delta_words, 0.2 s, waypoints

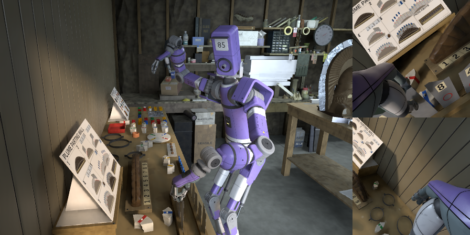R -94 191 1727, 0 100 -1, -90 0 -43, 96, tips 15 -12 123, 21 106 124, 4 106 125, -13 107 122. L 19 622 928, -8 100 -1, 99 8 14, 0, tips 16 -41 124, 23 -52 124, 9 -51 125, -10 -40 63. Base. Camera 737, 0 28 96, 100 -1 0

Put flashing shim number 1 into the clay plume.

R right 0t500500500 L up 19 tipaway 0t502476489i497511495m497512493r500500498 B500500500
